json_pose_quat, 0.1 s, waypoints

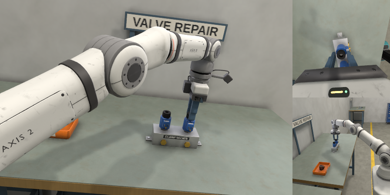R 615 -499 121, 0 1 -100, -100 7 0, 36. Base. Camera -51 -286 443, 92 -7 -38, -3 -99 12
{"arm": {"position": [0.615, -0.499, 0.121], "rotation": [0.005, -0.680, 0.733, 0.003], "gripper": 0.036}, "base": [0.000, 0.000, 0.000]}

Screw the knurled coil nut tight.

{"arm": {"position": [0.615, -0.499, 0.119], "rotation": [0.006, -0.837, 0.547, 0.003]}}
